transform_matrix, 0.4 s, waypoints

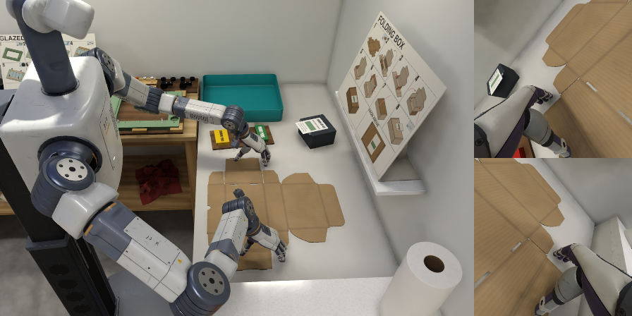R 509 -129 824, -16 -9 -98, 99 -3 -15, 96, tips 15 -12 123, 21 106 124, 4 106 125, -13 107 122, -28 104 102. L 548 283 824, -14 11 -98, -97 17 16, 96, tips 15 12 123, 21 -106 124, 4 -106 125, -13 -107 122, -28 -104 102. Base. Camera 328 -779 1854, 11 72 -68, 99 -15 1
right matrix: 0.013 0.988 -0.156 0.509 0.996 -0.027 -0.086 -0.129 -0.089 -0.154 -0.984 0.824; gripper: 0.096; thumb: 0.015 -0.012 0.123; index: 0.021 0.106 0.124; middle: 0.004 0.106 0.125; ring: -0.013 0.107 0.122; little: -0.028 0.104 0.102
left matrix: -0.184 -0.973 -0.142 0.548 -0.979 0.169 0.113 0.283 -0.086 0.160 -0.983 0.824; gripper: 0.096; thumb: 0.015 0.012 0.123; index: 0.021 -0.106 0.124; middle: 0.004 -0.106 0.125; ring: -0.013 -0.107 0.122; little: -0.028 -0.104 0.102
base: 0.000 0.000 0.000

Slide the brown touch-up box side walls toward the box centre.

right matrix: 0.013 0.987 -0.158 0.508 0.996 -0.026 -0.081 -0.129 -0.084 -0.156 -0.984 0.816
left matrix: -0.183 -0.973 -0.141 0.548 -0.979 0.168 0.113 0.283 -0.087 0.159 -0.984 0.816
